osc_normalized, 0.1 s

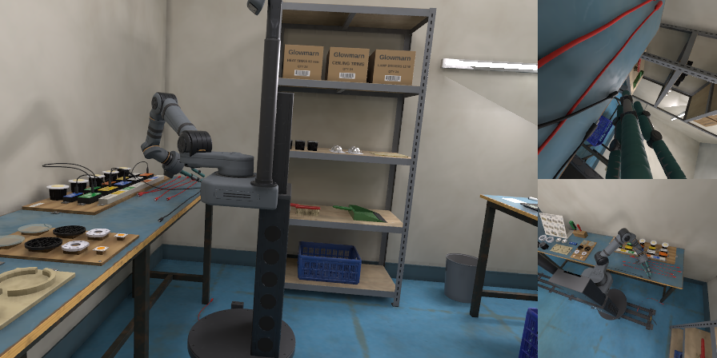R 297 -419 812, -62 -61 -50, 43 -79 44, 24. Base. Camera -142 1400 1124, 5 -99 -16, -100 -6 6

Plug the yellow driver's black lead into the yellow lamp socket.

[-0.006, 0.007, -0.049, -0.005, 0.004, 0.011, 0.63, 0.000, 0.000, 0.000]
